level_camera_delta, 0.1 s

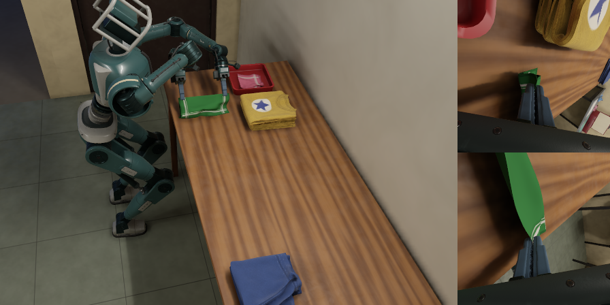R -159 1317 1668, 15 70 -70, 13 -71 -69, 2. L 45 1319 1715, 15 72 -68, 15 -70 -70, 2. Base. Camera 1384, 3 71 70, 100 -5 0

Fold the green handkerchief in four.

R497510511500500500498 L498510512500500500498
